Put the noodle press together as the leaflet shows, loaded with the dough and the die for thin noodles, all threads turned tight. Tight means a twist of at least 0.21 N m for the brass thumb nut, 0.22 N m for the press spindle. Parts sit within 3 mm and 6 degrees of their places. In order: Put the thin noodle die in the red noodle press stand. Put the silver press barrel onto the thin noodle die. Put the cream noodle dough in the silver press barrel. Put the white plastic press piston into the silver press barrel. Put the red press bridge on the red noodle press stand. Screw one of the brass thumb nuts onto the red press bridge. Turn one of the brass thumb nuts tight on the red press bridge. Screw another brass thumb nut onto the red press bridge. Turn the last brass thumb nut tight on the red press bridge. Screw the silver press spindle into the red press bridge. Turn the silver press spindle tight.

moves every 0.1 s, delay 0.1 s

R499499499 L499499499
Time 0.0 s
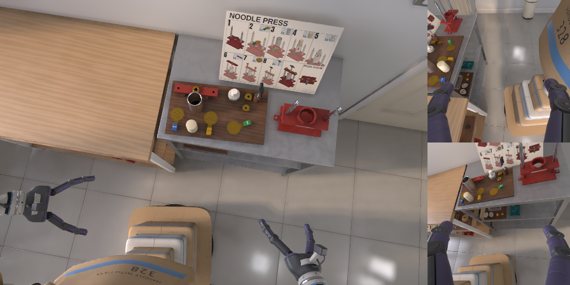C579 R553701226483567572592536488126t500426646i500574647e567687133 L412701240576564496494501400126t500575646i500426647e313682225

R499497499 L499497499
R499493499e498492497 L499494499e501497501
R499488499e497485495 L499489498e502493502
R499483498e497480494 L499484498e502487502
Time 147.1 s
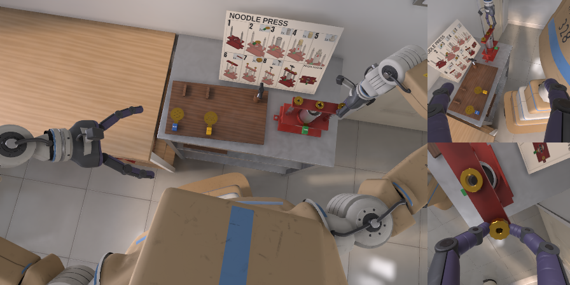C579 R613727322500600500563500578025t500480646i500521647e632639276 L464649275575564517521501402126t500575646i500426647e372627231

Rt500497500i500503500
Rt500496500i500505500
Rt500494500i500506500
Rt500494499i500504500
R499498498t500497500
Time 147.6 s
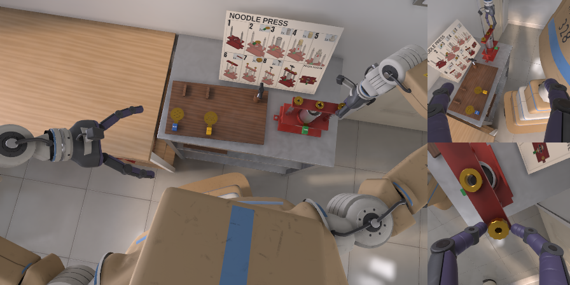C579 R613727322500600500562500578037t500473646i500527647e632639276 L464649275575564517521501402126t500575646i500426647e372627231

hold
hold
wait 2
R499498499500496500500
R499498499500475500500
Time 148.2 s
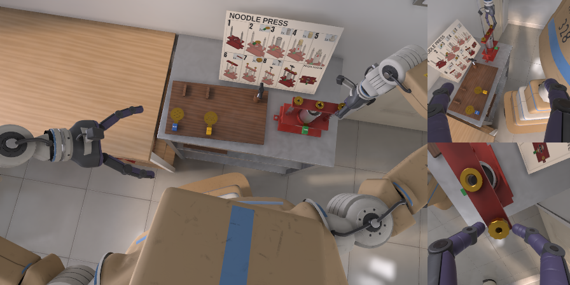C579 R613727322500600500561500579038t500472646i500527647e632639276 L464649275575564517521501402126t500575646i500426647e372627231

R499498499500453500500
R499498498500440500500
R499499498500437500500e499496502
R500499499500438500500
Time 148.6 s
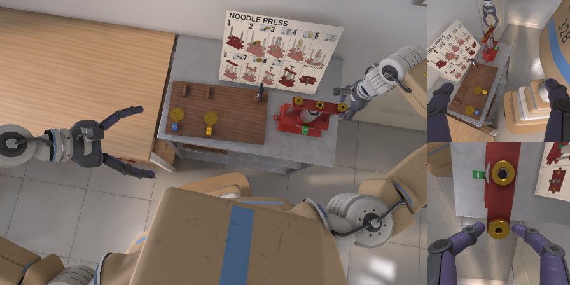C579 R612727322500600500490500600038t500472646i500527647e632639276 L464649275575564517521501402126t500575646i500426647e372627231

R500498499500437500500
R499498498500438500500
R499498498501437500500
R499498499501437500500
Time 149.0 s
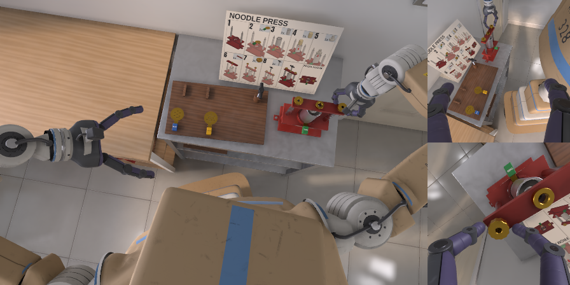C579 R613727322500600500416500554038t500472646i500527647e632638276 L464649275575564517521501402126t500575646i500426647e372627231

R499498499500437499500e498497504
R499498499500437499500
R499498499500437500500
R500499498500438500500
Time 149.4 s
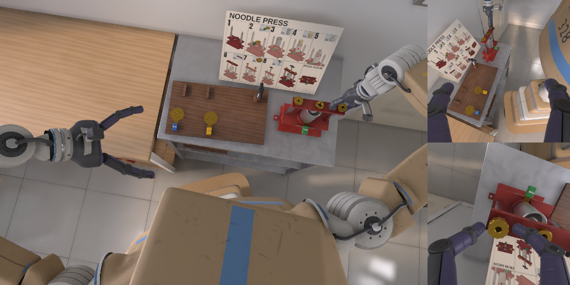C579 R613727322500600500405500469038t500472646i500527647e632638277 L464649275575564517521501402126t500575646i500426647e372627231

R500499498500438500500e498496502
R499498498501438499500
R499497499501437500500
R499498499500438500500
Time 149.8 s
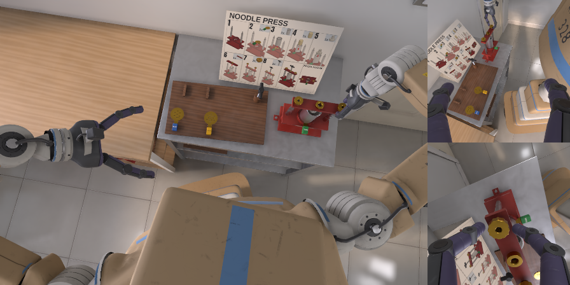C579 R613727322500600500465500406038t500472646i500527647e632637276 L464649275575564517521501402126t500575646i500426647e372627231

R500499499500438500500
R499499499500437499500e499495503
R500498498501437499500
R499498498501438500500
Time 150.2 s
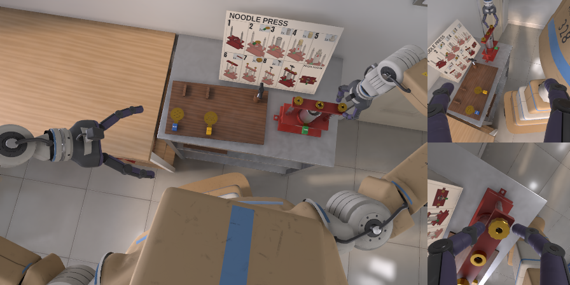C579 R613727322500600500550500414038t500472646i500527647e632636277 L464649275575564517521501402126t500575646i500426647e372627231

R500498498500437500500t500506500i500495500
R499498499500438500500
R499498499500442500500t500506500i500495500e496495504
R499498499500462500500t500506500i500495500
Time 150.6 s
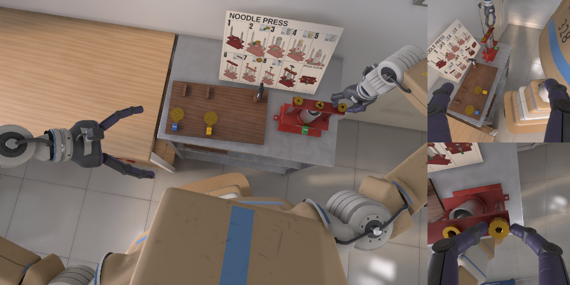C579 R613727322500600500599500484028t500478646i500523647e632635277 L464649275575564517521501402126t500575646i500426647e372627231

R500498498500485500500t500506500i500495500
Rt500506497i500492497
Rt500516493i500476490
Rt500526487i500464481
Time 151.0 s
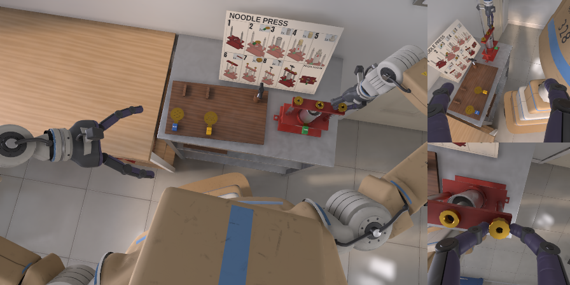C579 R613727322500600500600500497024t500480646i500521646e632634277 L464649275575564517521501402126t500575646i500426647e372628231

R499498499500504500500t500528486i500462479
R499498499500525500500t500528486
R499498499500548500500
R500498498500560500500
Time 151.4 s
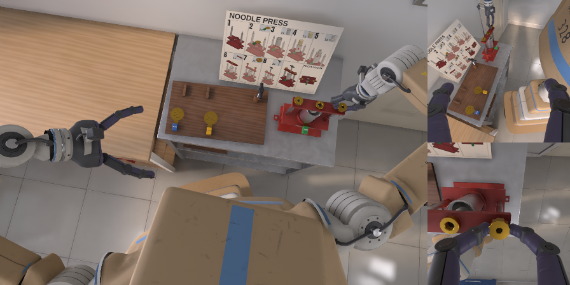C579 R613728322500600500594500465022t500481646i500520646e632635277 L464649275575564517521501402126t500575646i500426647e372628231

R500497498500563500500
R499498498500562500500
R499498498500563500500e498499502
R499497498500562500500
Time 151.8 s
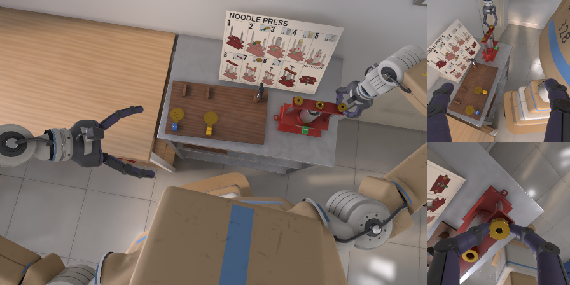C579 R613728322499600500532500405022t500481646i500520646e632636277 L464649275575564517521501402126t500575646i500426647e372627231

R499498498500563500500
R499498498500562500500
R499497498500563500500
R499498498500563500500
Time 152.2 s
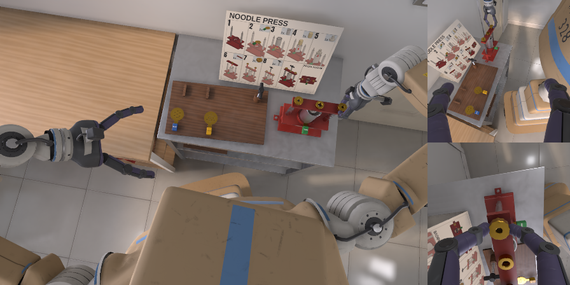C579 R613728322500600500446500416022t500481646i500520646e632637276 L464649275575564517521501402126t500575646i500426647e372627231

R499498498500564500500
R498497498500563500500e498499503 Le502500502
R498497499500562500500
R498498499500562500500
